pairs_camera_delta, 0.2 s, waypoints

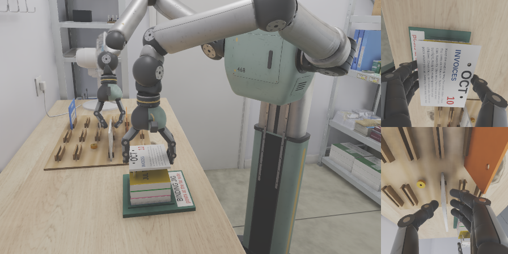R -296 -12 1119, 5 100 1, 98 -5 20, 22, tips 0 -21 145, 23 19 147, 0 19 147, -23 19 147. L -113 80 824, -4 94 34, -98 4 -20, 100, tips 0 61 145, 23 -56 147, 0 -56 147, -23 -56 146. Base. Camera 485, 3 -94 -34

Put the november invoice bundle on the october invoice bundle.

R: position x=+0 y=+1 z=+0 rotation rx=+0.1 ry=+0.0 rz=-0.1 grip=+1 thumb thumb_x=+0 thumb_y=-1 thumb_z=+0 index index_x=+0 index_y=+0 index_z=+0 middle middle_x=+0 middle_y=+0 middle_z=+0 ring ring_x=+0 ring_y=-1 ring_z=+0 | L: position x=-1 y=+3 z=+1 rotation rx=+0.0 ry=-0.1 rz=+0.0 grip=-15 thumb thumb_x=+0 thumb_y=-12 thumb_z=+2 index index_x=+0 index_y=+7 index_z=+1 middle middle_x=+0 middle_y=+6 middle_z=+1 ring ring_x=+0 ring_y=+8 ring_z=+1 | base forward=+0 left=+0 turn_left=+0.0
